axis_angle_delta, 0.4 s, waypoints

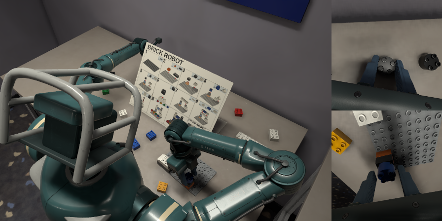R 280 -133 63, -3 -30 -95, 100 -8 -1, 41. L 719 373 19, 49 -17 -86, -31 -95 1, 31. Base. Camera -72 -341 856, 50 44 -74, 64 -76 -2

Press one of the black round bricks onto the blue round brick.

right position: 0.3 -0.2 2.5; rotation: 0.80 0.45 -0.41 0.1
left position: -0.4 0.1 2.1; rotation: 0.03 -0.30 -0.95 0.1; gripper: 2.1
base: 0.0 0.0 0.0
